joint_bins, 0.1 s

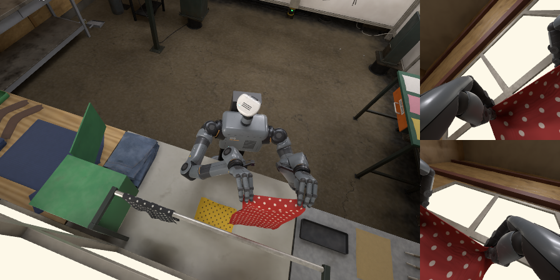R joints 75 34 -25 110 -5 -62 52, 593 -43 1529, 96 20 -17, 17 4 99, 0, tips 14 43 123, 24 49 125, 6 52 126, -13 48 121. L joints 66 35 -9 115 3 -62 38, 592 152 1528, 97 -14 -19, -19 2 -98, 0, tips 14 -40 124, 24 -49 125, 6 -49 125, -13 -48 121. Torso joints 643. Base. Camera 821 -205 2290, -52 0 -86, -9 100 5

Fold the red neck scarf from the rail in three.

121 129 128 131 130 128 127 0 128 128 128 128 128 128 128 128 128 128 128 128 122 126 125 131 124 125 129 0 128 128 128 128 128 128 128 128 128 128 128 128 128 128 128 128
